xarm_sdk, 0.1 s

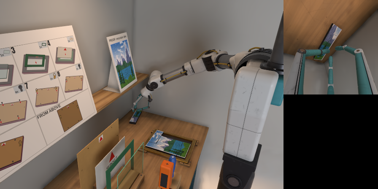R 730 -459 68, 45 8 -89, 83 33 45, 27, tips 0 -10 192, 21 12 199, -21 12 200. Base. Camera -25 639 775, 50 -77 -40, -83 -56 3
arm.set_servo_cartesian([729.7, -458.9, 68.4, 153.3, 4.8, 109.1])
arm.set_gripper_position(129)
arm.move_thumb(0.0, -10.0, 191.5)
arm.move_index(21.3, 12.1, 199.3)
arm.move_middle(-21.3, 12.2, 199.5)
base.move(0.0, 0.0, 0.0)

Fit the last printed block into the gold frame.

arm.set_servo_cartesian([733.5, -457.5, 62.5, 153.4, 4.9, 109.1])
arm.set_gripper_position(111)
arm.move_thumb(0.0, -4.0, 189.5)
arm.move_index(21.2, 11.9, 199.3)
arm.move_middle(-21.2, 12.0, 199.6)
base.move(-0.1, 0.1, 0.0)
